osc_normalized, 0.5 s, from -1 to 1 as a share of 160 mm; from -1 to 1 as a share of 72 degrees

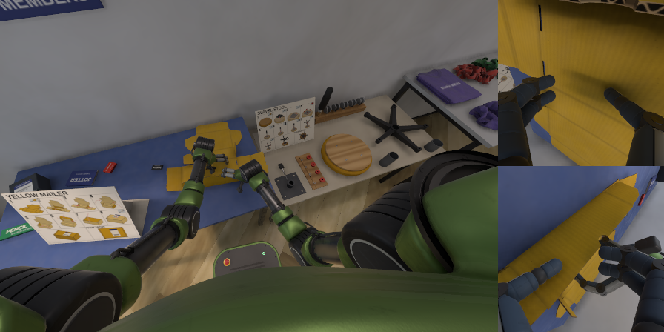R 518 9 71, 44 66 -61, 6 66 75, 43, tips 0 -31 129, 12 29 131, -12 29 131. L 615 47 35, 16 -44 -89, -8 89 -45, 65, tips 0 40 143, 12 -42 144, -12 -42 144. Base. Camera 94 -15 903, 48 -10 -87, -20 -98 0

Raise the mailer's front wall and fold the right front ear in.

[0.192, -0.030, -0.219, -0.046, 0.016, -0.008, 0.33, 0.000, 0.006, 0.002, 0.000, 0.000, 0.000, 0.000, 0.000, 0.000, 0.000, 0.000, 0.000, 0.000, 0.000, 0.000, -0.36, 0.000, 0.017, 0.000, 0.000, 0.000, 0.000, 0.000, 0.000, 0.000, 0.000, 0.000, 0.000]
